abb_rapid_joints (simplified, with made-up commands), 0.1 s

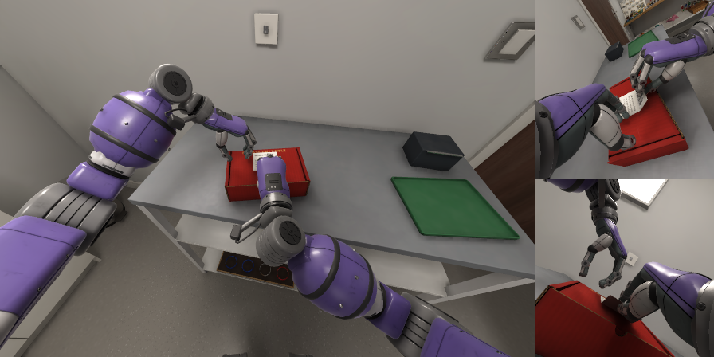R joints 48 18 -56 121 131 66 -117, 523 6 98, 78 4 -62, 62 4 78, 0, tips 15 41 124, 21 51 125, 4 52 125, -13 50 122. L joints 85 27 -36 84 77 -87 -36, 568 84 108, -1 -3 -100, -26 97 -3, 34, tips 15 -22 125, 21 -71 126, 4 -71 125, -12 -72 122. Torso joints 385. Base. Head 0 48. Camera 179 0 443, 67 0 -74, 0 -100 0
T_ROB_R: MoveAbsJ [47.9,18.1,-56.2,121.3,130.7,66.1,-117.3], v10, fine, tool0;
T_ROB_R: g_MoveTo 0.0;
T_ROB_R: Set_thumb [15.2,40.8,123.8];
T_ROB_R: Set_index [21.2,51.4,125.4];
T_ROB_R: Set_middle [3.6,52.4,125.2];
T_ROB_R: Set_ring [-12.7,49.7,121.8];
T_ROB_L: MoveAbsJ [85.1,27.1,-36.4,84.5,77.1,-87.4,-36.2], v10, fine, tool0;
T_ROB_L: g_MoveTo 34.0;
T_ROB_L: Set_thumb [15.1,-22.4,124.6];
T_ROB_L: Set_index [21.0,-71.3,125.6];
T_ROB_L: Set_middle [4.3,-71.4,125.1];
T_ROB_L: Set_ring [-12.1,-72.3,122.0];
Set_torso [385.2];
Set_base [0.0,0.0,0.0];
Set_head [0.0,48.1];

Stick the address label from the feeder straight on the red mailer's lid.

T_ROB_R: MoveAbsJ [47.6,17.7,-56.1,120.4,131.3,66.6,-117.2], v80, fine, tool0;
T_ROB_R: Set_thumb [14.7,50.0,120.2];
T_ROB_R: Set_index [20.0,44.7,122.9];
T_ROB_R: Set_middle [3.9,50.1,123.8];
T_ROB_R: Set_ring [-12.6,46.8,120.4];
T_ROB_L: MoveAbsJ [85.1,27.1,-36.4,84.4,77.1,-87.4,-36.2], v10, fine, tool0;
T_ROB_L: g_MoveTo 34.2;
T_ROB_L: Set_thumb [14.6,-22.7,124.8];
T_ROB_L: Set_index [21.0,-71.5,125.7];
T_ROB_L: Set_middle [4.3,-71.5,125.0];
T_ROB_L: Set_ring [-12.1,-72.2,122.0];
